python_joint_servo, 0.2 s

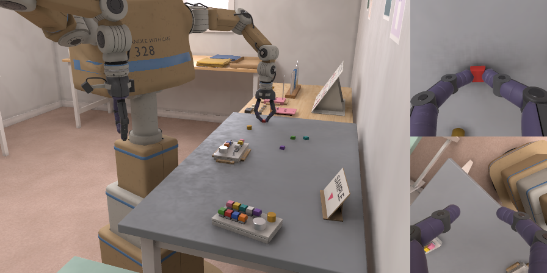R joints 125 52 -121 135 -74 12 17, 283 -318 1062, 0 0 -100, -88 47 0, 42, tips 0 -30 146, 0 29 146. L joints 91 93 -131 98 -50 -5 -70, 181 576 859, 0 0 -100, 95 30 0, 9, tips 0 12 145, 0 -13 146. Torso joints 599. Base. Camera 1040 -880 1378, -60 72 -34, 77 64 -1
right.servo_j([2.177, 0.912, -2.107, 2.362, -1.288, 0.217, 0.302])
right.gripper.move(0.042)
right.move_thumb(0.000, -0.030, 0.146)
right.move_index(0.000, 0.029, 0.146)
left.servo_j([1.587, 1.622, -2.290, 1.705, -0.865, -0.091, -1.217])
left.gripper.move(0.009)
left.move_thumb(0.000, 0.012, 0.145)
left.move_index(0.000, -0.013, 0.146)
torso.move(0.599)
base.move(0.000, 0.000, 0.000)

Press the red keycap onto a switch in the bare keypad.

right.move_thumb(0.000, -0.029, 0.146)
right.move_index(0.000, 0.029, 0.147)
left.servo_j([1.631, 1.680, -2.195, 1.784, -1.012, -0.122, -1.205])
left.gripper.move(0.000)
left.move_thumb(0.000, -0.014, 0.129)
left.move_index(0.000, 0.025, 0.120)
